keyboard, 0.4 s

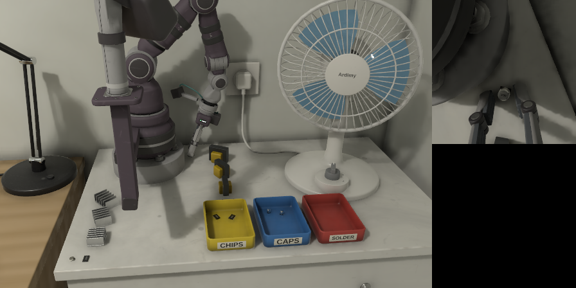R -61 458 908, -34 94 2, 5 0 100, 22. Camera 1263, 0 44 90, 100 0 0

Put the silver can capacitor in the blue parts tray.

> f1
